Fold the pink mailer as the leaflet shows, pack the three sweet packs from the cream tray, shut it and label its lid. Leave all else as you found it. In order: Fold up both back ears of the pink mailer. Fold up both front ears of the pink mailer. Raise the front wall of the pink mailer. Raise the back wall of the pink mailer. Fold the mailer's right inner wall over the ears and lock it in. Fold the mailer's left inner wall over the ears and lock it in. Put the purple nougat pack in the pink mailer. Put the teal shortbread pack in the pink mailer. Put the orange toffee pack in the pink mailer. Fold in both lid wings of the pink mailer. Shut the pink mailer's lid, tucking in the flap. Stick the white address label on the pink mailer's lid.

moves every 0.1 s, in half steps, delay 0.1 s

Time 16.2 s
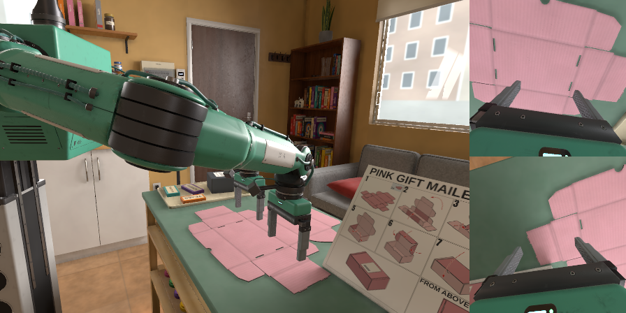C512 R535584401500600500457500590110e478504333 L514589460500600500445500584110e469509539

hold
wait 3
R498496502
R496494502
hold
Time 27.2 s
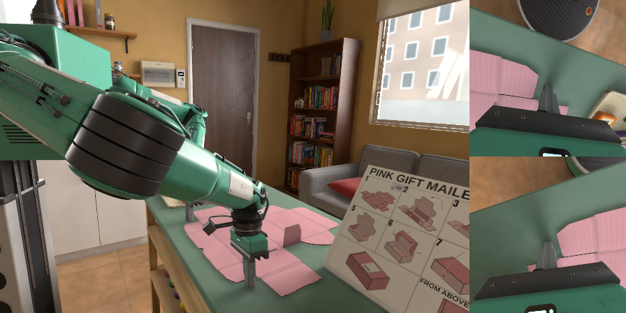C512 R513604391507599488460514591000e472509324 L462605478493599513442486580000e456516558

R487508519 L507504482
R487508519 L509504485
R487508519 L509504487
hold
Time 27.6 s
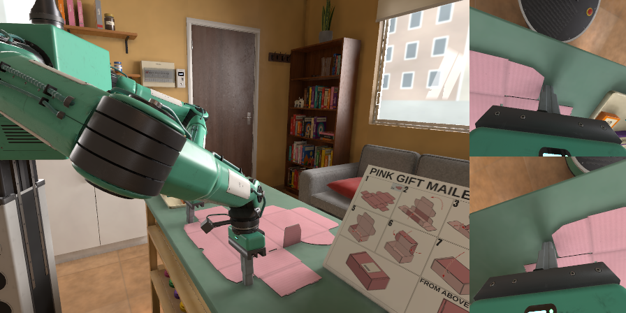C512 R512604393508599487460515591000e472510326 L463605476493599513442485580000e457517555

hold
hold
R491500509495502516500 L502500496491498511500
R491494509488504527500e527496546 L502494496482496525500
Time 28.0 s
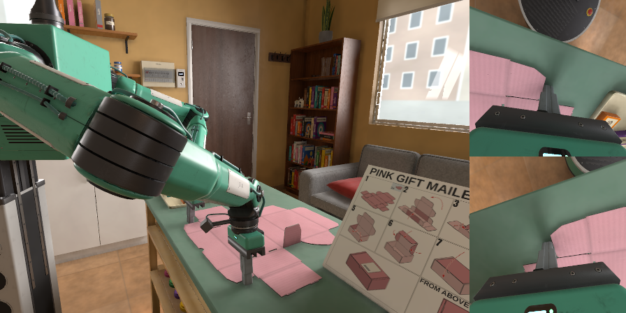C512 R511604394507599486460515591000e473510326 L463605475491599512442485580000e458517555

R495488508484504533500 L502490500480494529500
R495484510486502531500 L502488500480496527500e489494517
R493482510502492526500 L502482494477508513500
R493480512519482521500 L505478490472520494500
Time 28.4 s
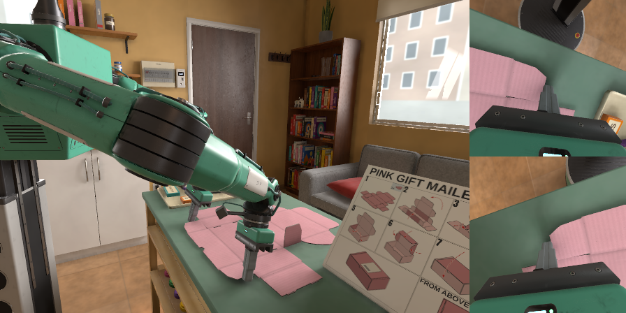C512 R511602395484596476458516589000e478509336 L464604475471596499444484581000e455517559

R491478511531478516500 L505476488471522480500
R489476515537482512500 L507476488472518474500
R489478517538492506500 L509476487476508472500
R487480521534502502500 L511476483482498471500
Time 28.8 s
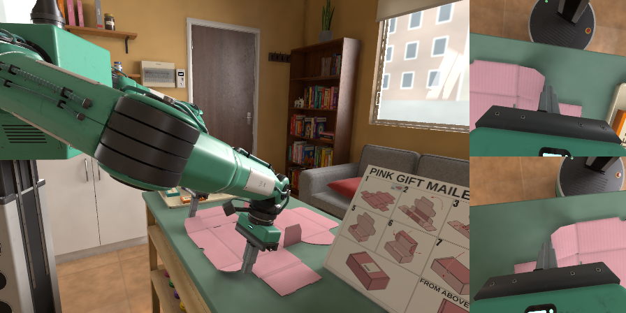C512 R510598396477597494445492583000e475509331 L464599474483597483455508589000e449515566

R482482527532510498500 L514478475486490469500
R478484535530516496500 L516480467488484469500
R473490538530514494500e474510466 L521486461490486471500
R477488539531508492500e478508470 L521488461492492473500e505518486
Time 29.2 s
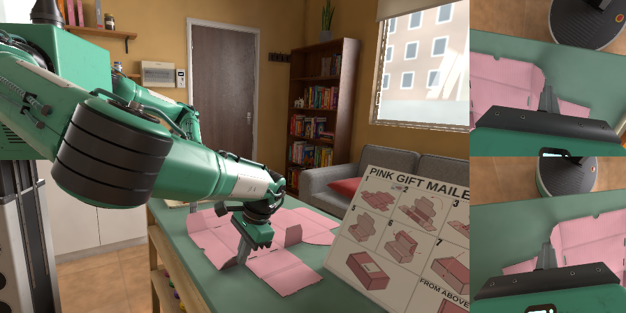C512 R507594402480596518452474584000e469511322 L468595468507596473452526584000e444516570

R475492540518504495500 L521492459495496482500e518514477
R473498540 L521498457e526514466
R473508544502500500500 L523508457e531514460
R475518544500500500500 L525518458e531516456
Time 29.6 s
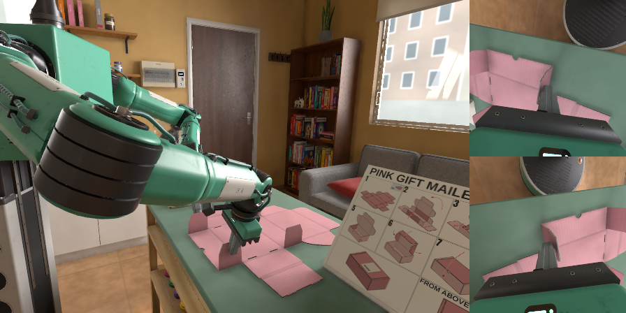C512 R502593411483594529453466581000e467512319 L473594459517594471453534581000e447520566

R478528537494500496500 L520528463506500502500
R480532529487500491500 L514534473514500507500
R485534517479500489500 L509536483519500511500
R493532510475500486500 L505532490523500514500
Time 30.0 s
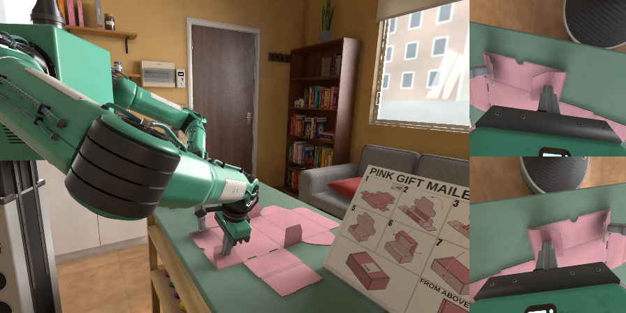C512 R498600418487596523452474584000e470515325 L477601452514597478452526584000e455523555

R498522506483500489500 L500520496517500511500
R498508502 L498506500
R500482496504500504500 L496480504496500498500e499488514
R505450488509500509500 L491448511488500493500e490474537
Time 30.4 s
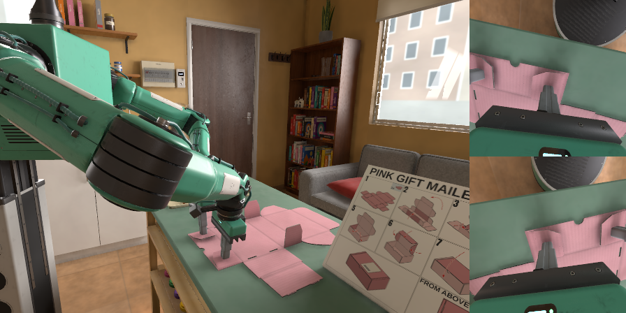C512 R497602419493599513451485586000e473515331 L477603451507599487450515586000e460524546

R514426477506500502500 L482426525494500496500e489462545
R516422467498498498500 L480422537502504500510e493454540
R510442463494498496500 L503432546506520502507e495444540
R502466462492500495500 L535444552506540500529e496440536
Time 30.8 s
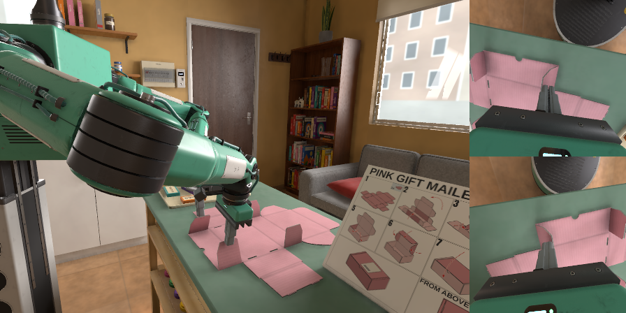C512 R500587413492599515450483585000e472508324 L475588457509598485454518587010e458516555

R496478466492500497500 L554462534508562499500e511444511
R494480466490500495500 L560478508510578499540e530454478
R484482469490500495500 L561490486510584497500e539466454
R472488472492500495500 L560496474510586497531
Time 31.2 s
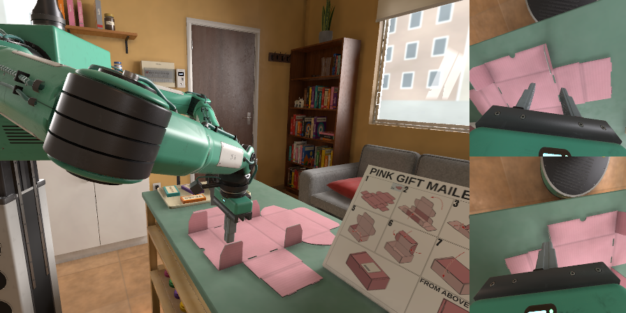C512 R500583405495600509450490586000e470503319 L487581463503599488501512599056e460504557

R463494482492500495500 L558504470510588497500
R459500489492500495500 L556512470510586497517
R458504495492500495500 L548528475510586497500e532498434
R462506498492500495500 L539546483510582497500
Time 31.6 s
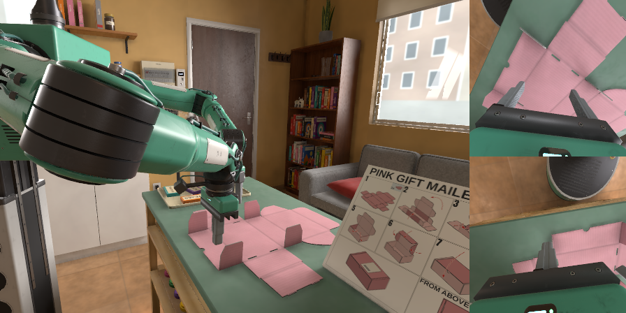C512 R492582402499600503450496587000e467502315 L500583456499600495562505579095e469501544

R476502498 L523572489506558496500
L508594497504532496500
L500592502
L498572502e498540476
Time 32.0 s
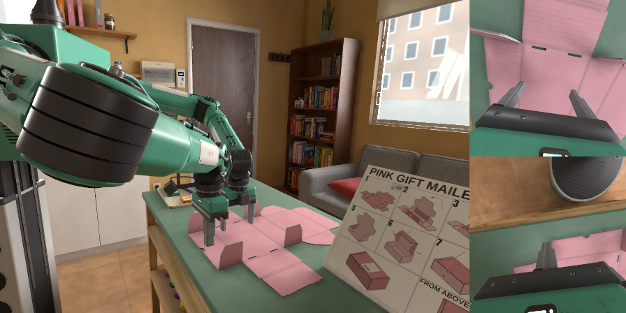C512 R488583401500600501450499587000e467503315 L505601454500600500586500550095e472507534

L498538502
L498524500
L498524502500500500500
R502502500
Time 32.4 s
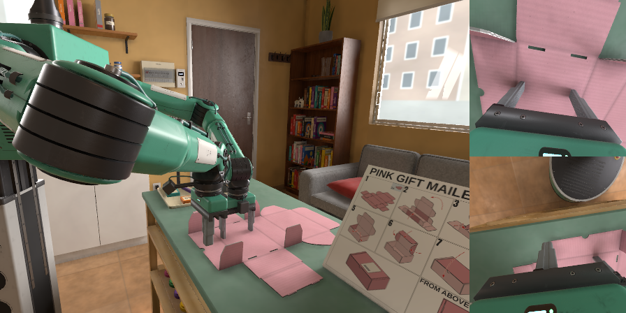C512 R487583401500600501450500587000e467502315 L505605454500600500586500550095e471511532

hold
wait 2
R502500502
hold
R502500500
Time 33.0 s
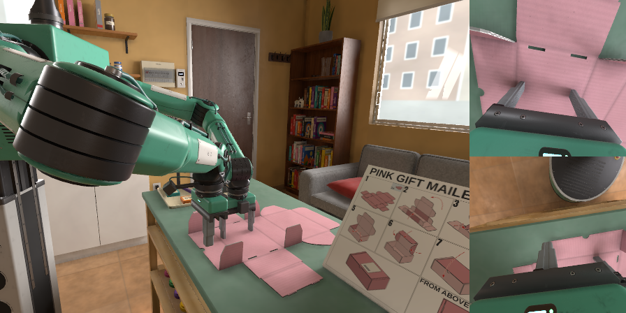C512 R487583401500600501450499587000e467503315 L505605454500600500586500550095e471511532

hold
hold
hold
R508528503
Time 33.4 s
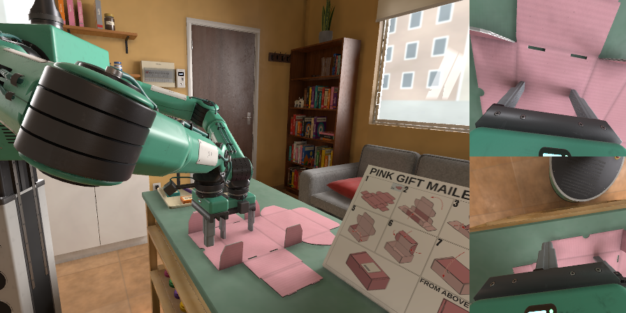C512 R488583401500600501450499587000e467503315 L505605454500600500586500550095e471511532

R514556503e507522516
R510562503e507524518
R506548502
R511526509
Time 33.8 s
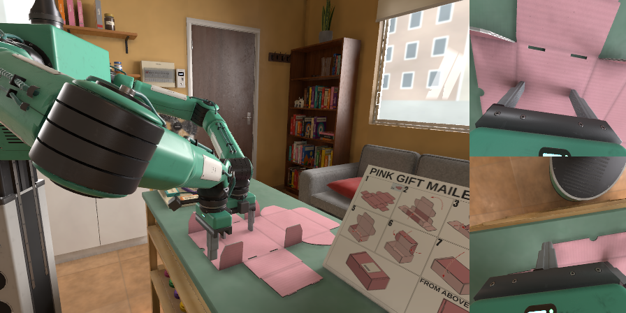C512 R490594402500600501450499587000e468507318 L505605454500600500586500550095e471510532

R523502514
R523488516
R519482511
R517480509
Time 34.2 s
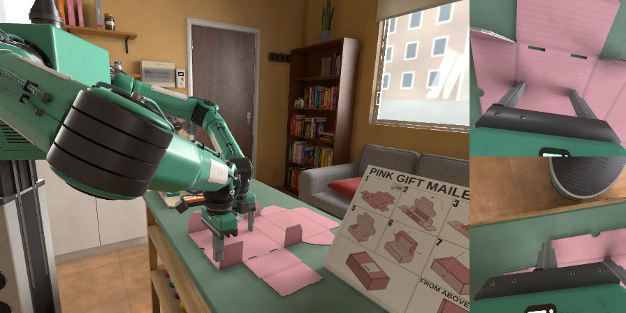C512 R494594404500600501450499587000e470508321 L505605454500600500586500550095e471510532

R519480511
R523480514500500498500
R527480516
R531484520498500502500
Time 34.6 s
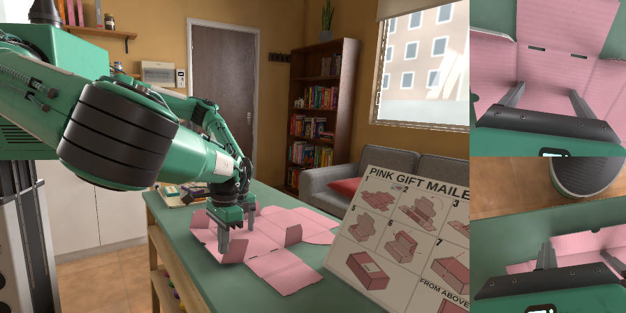C512 R497590406499600500450500586000e472506323 L505605454500600500586500551094e471511532

R535484522498500504500
R538488527498500506500
R538492529495500508500e525492542
R538498529495500508500
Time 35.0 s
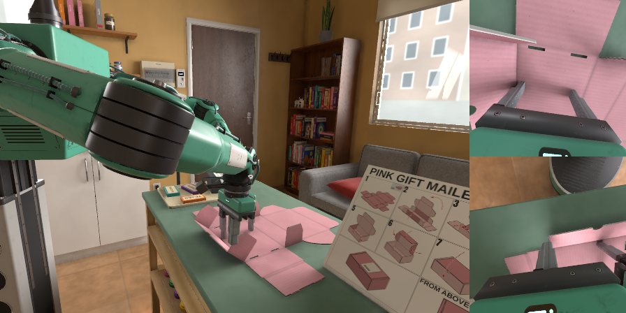C512 R503586410495600497450500586000e475505329 L505605454500600500586500551094e471511531

R538504531495500508500
R534512528495500508500
R530516524496500506500
R523520520496500506500
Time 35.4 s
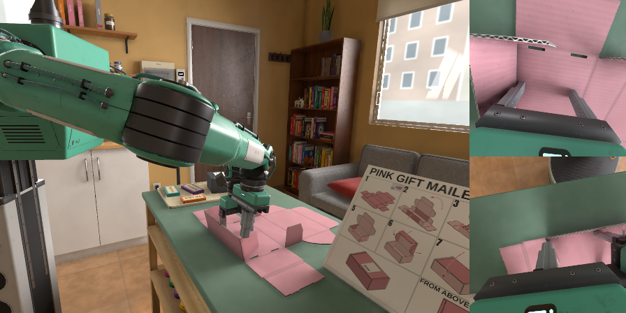C512 R511585416488599494449500586000e481505339 L505605454500600500586500551094e471511531

R515520517496502506500
R505518510
hold
hold
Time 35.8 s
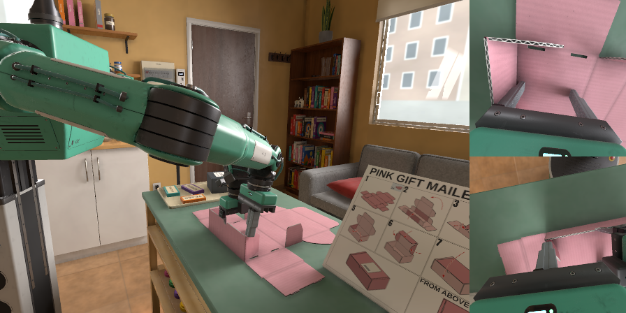C512 R514586418485598491450500587000e483506345 L505605454500600500586500551094e472511531

R506478506504500496500
R515444511507500490500e503466486
R546444525507500488500
R574468539507500488500
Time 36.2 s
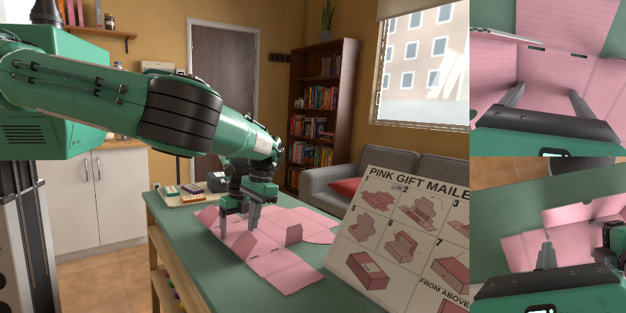C512 R517579420490599494450500587000e483502344 L505605454500600500586500551094e471511532

R587490548507500488500
R593500550509500487500
R593506550509500487500e515504573
R591506550507500486500
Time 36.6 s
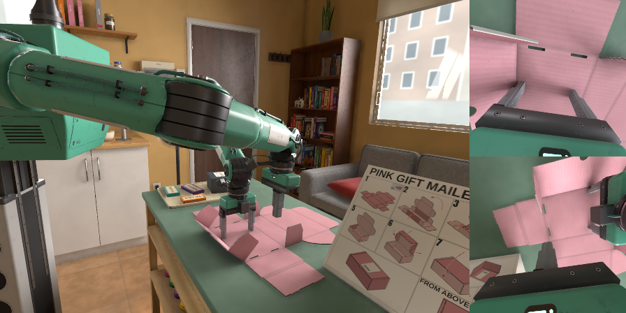C512 R537577430498600499450500587000e486502355 L505605454500600500586500551094e472511532

R591506552507500486500
R589514548507500486500
R574540539507500486500
R550568527507500486500
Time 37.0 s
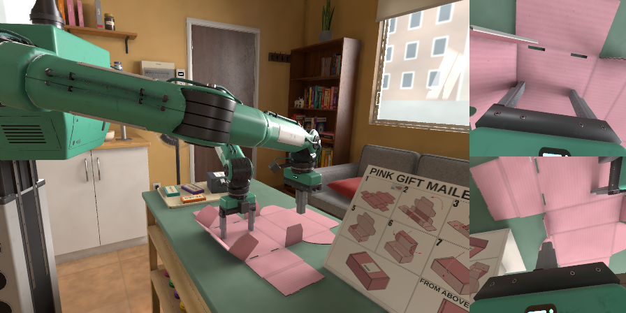C512 R556580441507600504450500587000e488504373 L505605454500600500586500551094e471510532

R525578514507500488500
R506572502507500490500e489538513
R489542489
R475510482502500496500
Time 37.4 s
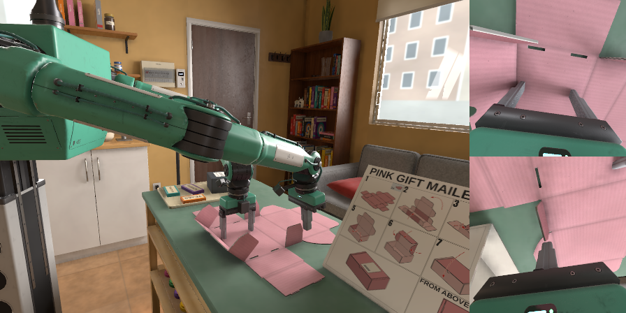C512 R561595443514599509450500587000e486513382 L505605454500600500586500551094e472511532

R477490484
R477490486
R479490487498500500500
R477486486500500500500
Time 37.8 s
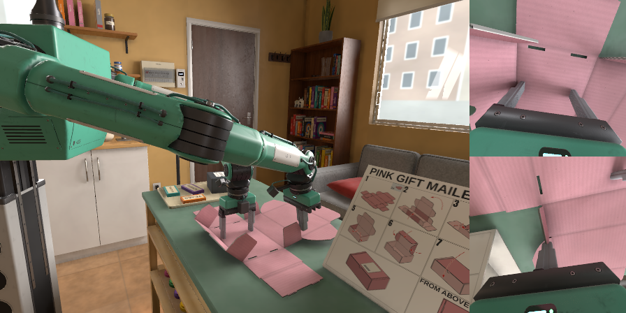C512 R557592441517598510450500587000e486511373 L505605453500600500587500550094e472510531

R475486482
R473488480500500502500
R469490480
R463492478498500500500
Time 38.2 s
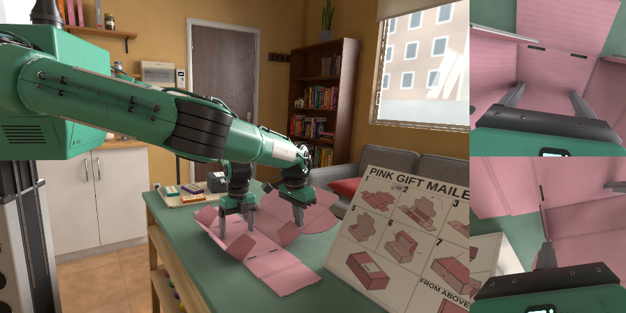C512 R553587439519598511450500587000e486509365 L505605453500600500587500549094e472511532

R459496477
R457502477500498502500e494494464
R455508477500498502500e492496463
R455514479500500500500e492504467
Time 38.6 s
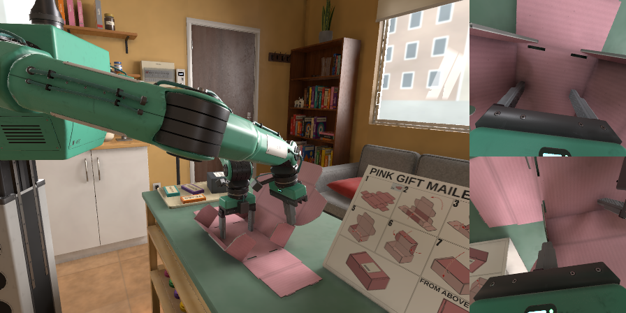C512 R545584435521597512450500586000e485506356 L505605453500600500587500549094e472511531

R457520481e490508469
R461524483500500502500e490510473
R467528486500500500500e491510479
R473528490
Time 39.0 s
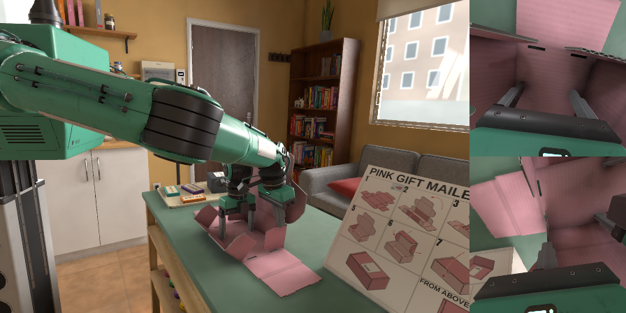C512 R537585431522597513450500586000e483506348 L505605453500600500587500549094e472511531

R484524493
hold
hold
L498506504
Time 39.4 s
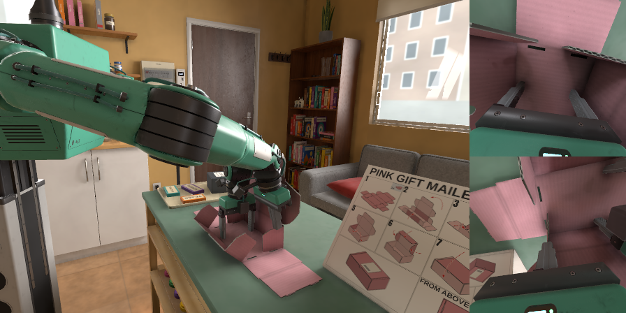C512 R535586431523596514450500586000e483506345 L505605453500600500587500549094e472511531

L496482504500498500497
L492446503
L488412501500498500495e505450522
L484404503500498500500e505442522
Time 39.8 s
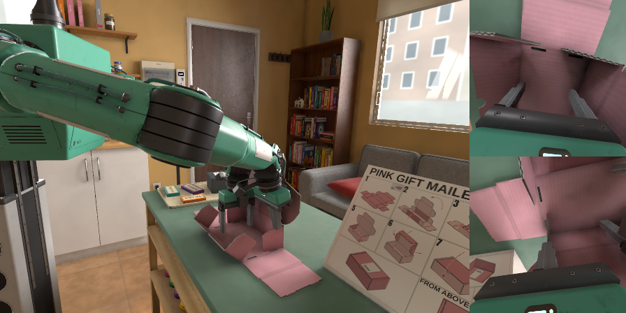C512 R535586431523596514450500586000e483506345 L504597454500600500587500550088e472508534

L480408505500498500496
L461426513
L440446524
L424474531
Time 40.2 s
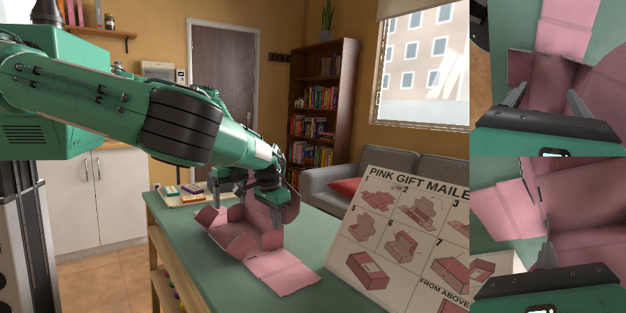C512 R535586431523596514450500586000e483506345 L497579456501600500586500551084e471496540

L418500533
L432534528e482516531
L455554521e487526517
L489548517e491524507
